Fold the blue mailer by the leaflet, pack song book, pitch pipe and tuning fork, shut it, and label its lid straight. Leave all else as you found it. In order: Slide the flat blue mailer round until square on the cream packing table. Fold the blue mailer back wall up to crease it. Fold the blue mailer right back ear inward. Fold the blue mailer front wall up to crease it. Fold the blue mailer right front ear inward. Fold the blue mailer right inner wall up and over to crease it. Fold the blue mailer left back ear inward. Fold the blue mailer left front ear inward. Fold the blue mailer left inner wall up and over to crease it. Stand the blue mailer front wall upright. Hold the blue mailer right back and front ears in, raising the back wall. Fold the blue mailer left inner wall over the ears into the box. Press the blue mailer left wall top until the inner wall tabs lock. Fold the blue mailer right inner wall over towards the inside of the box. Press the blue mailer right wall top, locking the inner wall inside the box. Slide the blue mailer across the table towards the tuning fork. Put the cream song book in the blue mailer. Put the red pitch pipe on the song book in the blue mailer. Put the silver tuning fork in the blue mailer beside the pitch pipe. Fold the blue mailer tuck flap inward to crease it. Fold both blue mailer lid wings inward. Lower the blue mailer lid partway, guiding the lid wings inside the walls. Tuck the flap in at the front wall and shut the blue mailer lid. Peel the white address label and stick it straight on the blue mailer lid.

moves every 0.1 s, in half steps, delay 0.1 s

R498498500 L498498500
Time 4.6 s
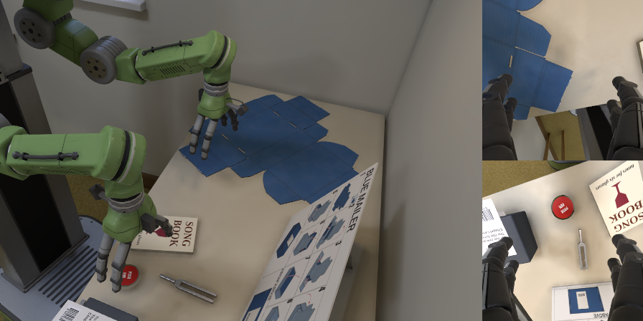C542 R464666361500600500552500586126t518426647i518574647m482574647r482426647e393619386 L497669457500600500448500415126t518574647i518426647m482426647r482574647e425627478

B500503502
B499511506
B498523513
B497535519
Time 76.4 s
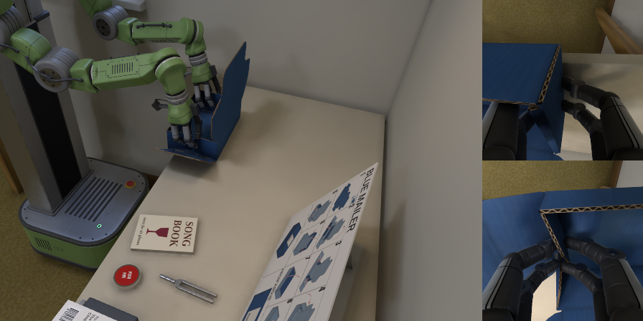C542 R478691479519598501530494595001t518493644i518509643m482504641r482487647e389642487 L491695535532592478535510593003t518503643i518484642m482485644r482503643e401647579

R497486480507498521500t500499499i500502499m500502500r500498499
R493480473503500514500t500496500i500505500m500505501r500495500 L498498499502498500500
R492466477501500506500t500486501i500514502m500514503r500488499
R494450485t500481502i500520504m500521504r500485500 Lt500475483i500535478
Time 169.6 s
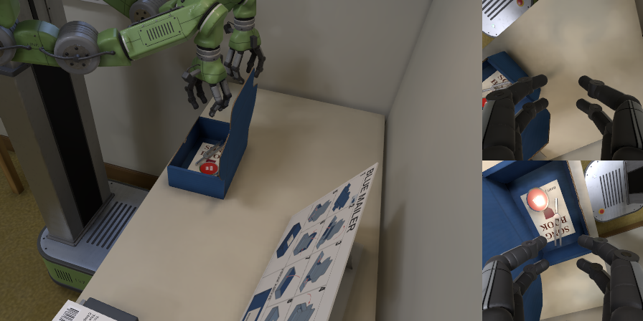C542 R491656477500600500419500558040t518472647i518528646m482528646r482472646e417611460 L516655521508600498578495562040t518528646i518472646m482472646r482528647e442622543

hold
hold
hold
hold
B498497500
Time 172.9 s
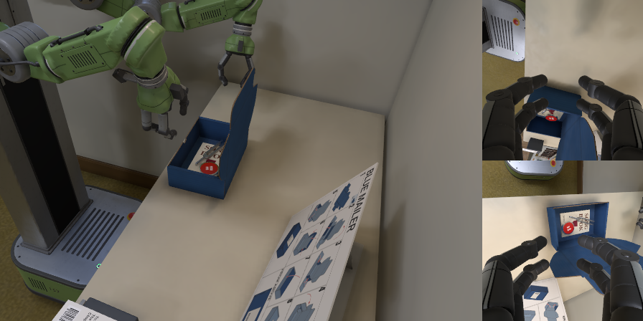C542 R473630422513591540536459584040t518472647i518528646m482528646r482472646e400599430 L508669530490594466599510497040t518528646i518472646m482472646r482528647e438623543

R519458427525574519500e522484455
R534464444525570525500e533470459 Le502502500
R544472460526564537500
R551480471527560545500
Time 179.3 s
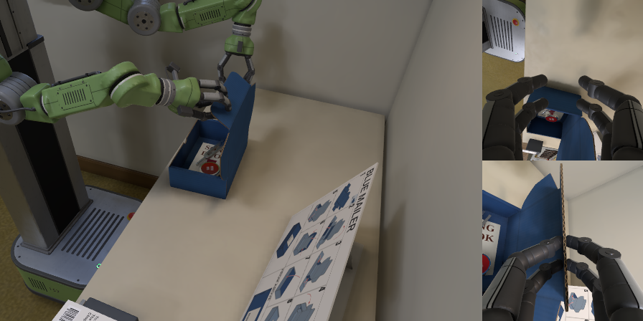C542 R501639453579543543554417485000t518495646i518509646m482508646r482494646e380636442 L508669530490594467600509498040t518528646i518472646m482472646r482528647e438623543

R496500499502500500500i500485494m500483492r500512495 L497492497500502500500
Rt500504498i500493497m500492496r500506497 L492460483496506499500t500495500i500506500m500506500r500494500
Rt500499500i500500499m500499500r500501500e502508500 L488426466491508498500t500489500i500511500m500511500r500488500e494448493
Ri500501500m500501500r500499500e502510500 L484408459489510498500t500489500i500511500m500512500r500488500e494426491
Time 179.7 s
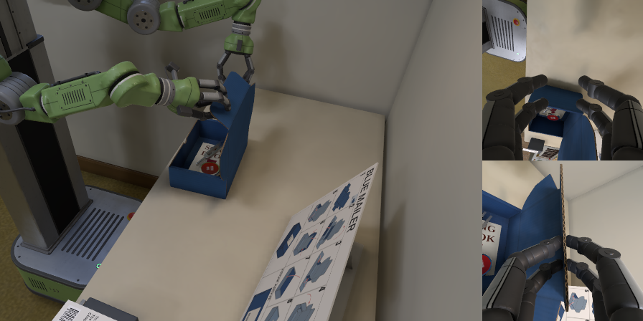C542 R501639453579543544554417484000t518495646i518509647m482508646r482494646e380636442 L508666529490594466600509496038t518527646i518473646m482473646r482527647e438622542

R495496495t500498500i500501500m500501500r500498500 L489406455487512499500t500496499i500506498m500506498r500493498
R478486485500500502500t500498500i500501500m500501500r500498500 L517422453485514499500t500485494i500523491m500523491r500477490
R458474473501500504500t500497500i500503500m500502500r500497500 L547442449481516498500t500498500i500502500m500502500r500498500
R452470464501498504500t500494500i500505499m500505499r500494500 L572458449479516499500t500492497i500511496m500511496r500489496
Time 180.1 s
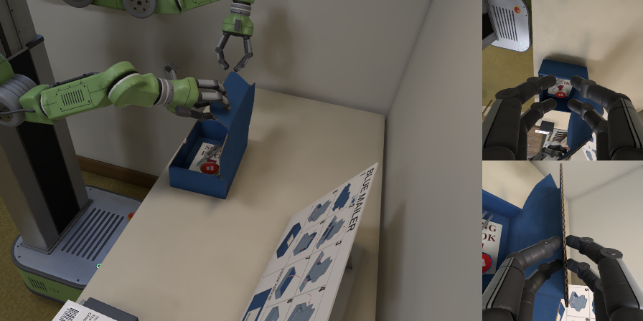C542 R499638451579543544554417484003t518493646i518512647m482511647r482492646e379637442 L507648519488590459599507487011t518515645i518487644m482488644r482512644e439608541

R457472457497492503500t500494501i500504500m500505500 L581476451479516499500t500505503i500492504m500492504r500508504
R469482448475466500500i500502500r500495500 L574496449481514497500
R481490439453438495500t500498500 L556514449485510496500i500492504
R491494430440422492500i500499500m500499500 L529514466491504496500m500497501
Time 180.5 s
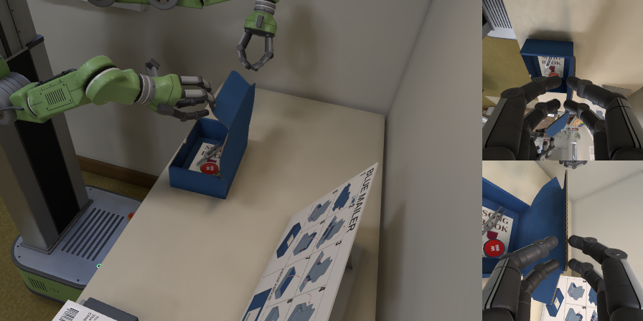C542 R490633443574548548557418494013t518486647i518516647m482515646r482487646e379635441 L522643508482584448597504474009t518513646i518489645m482488645r482511645e456601539

R497500427436418493500t500499500m500499500 L509506485
R501502428436416493500
R502500434438416490500
R509502446448418480500
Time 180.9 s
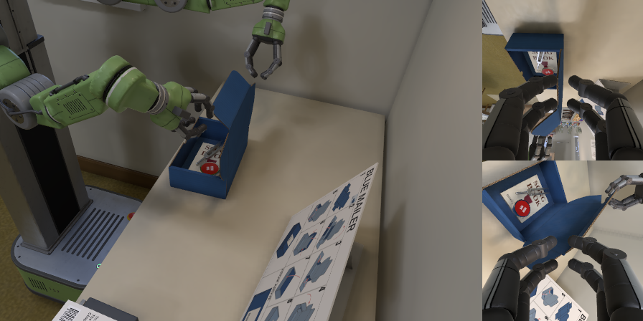C542 R489634429545568557538427557014t518485646i518515646m482515646r482485646e400626428 L526645503482582445596502472014t518515646i518485647m482485646r482514646e460602538

R517504459457418469500
R521508466468416461500
R520506472476414454500
R523508476480412453500
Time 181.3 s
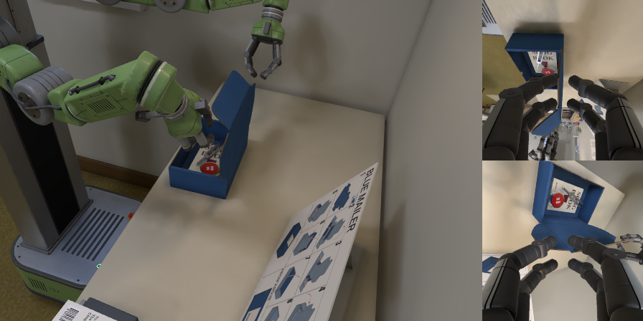C542 R491635419527580554480449584014t518485647i518515646m482515646r482485646e413617420 L526645504483582445596502473014t518515646i518485647m482485646r482514646e459603538

R526506479480412453500
R526506481480412451500 L498498500
R523510486480416453500
R521528503485434463500 Le504472499
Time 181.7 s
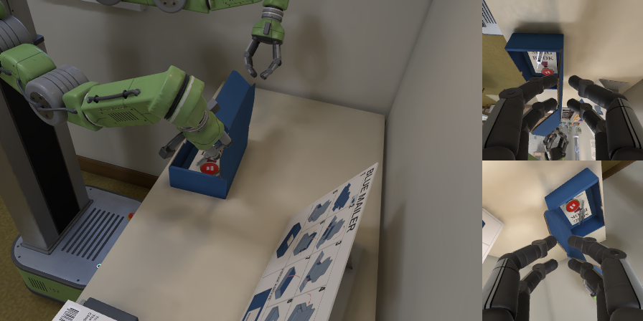C542 R497637414517580557421477556014t518485647i518515646m482515646r482485646e422613415 L526645504483582445596502473014t518515646i518485647m482485646r482514646e459603538

R519542518489456474500
R509534518494476485500
L496496501500500500500
hold
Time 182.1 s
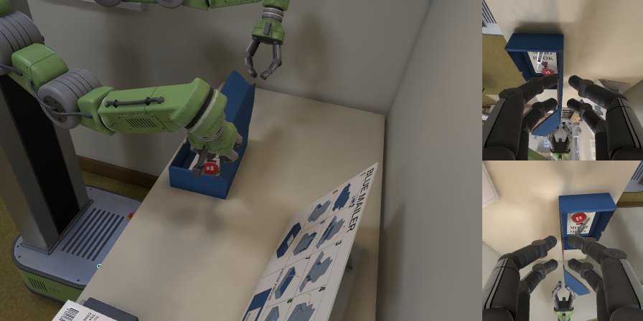C542 R501644416512582556403498525014t518485647i518515646m482515646r482485646e427615415 L526645504483582445596502473014t518515646i518485647m482485646r482514646e459599538

R496498499
hold
hold
hold
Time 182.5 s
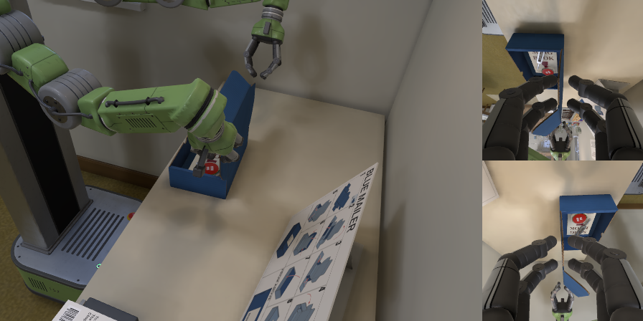C542 R501645416513582556403498525014t518485647i518515646m482515646r482485646e427615415 L526645504483582445596502473014t518515646i518485647m482485646r482514646e459599538

hold
R496496501
R494494499
hold
hold
